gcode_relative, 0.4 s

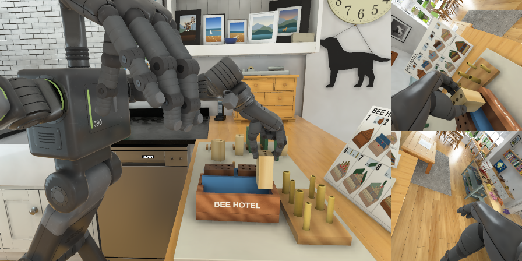R 457 -438 365, 0 0 -100, 97 -24 0, 96, tips 15 -12 123, 21 106 124, 4 106 125, -13 107 122, -28 104 102. L 547 -5 189, -5 21 -98, -98 -17 1, 29, tips 17 -27 127, 21 -71 127, 4 -70 129, -10 -40 67, -21 -39 60. Base. Camera 595 -672 404, -32 92 -23, 95 32 -2

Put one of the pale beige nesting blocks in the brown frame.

T2 G91 G1 X0.1 Y1.2 Z-9.7 A0.0 B0.0 C0.0 S14.0
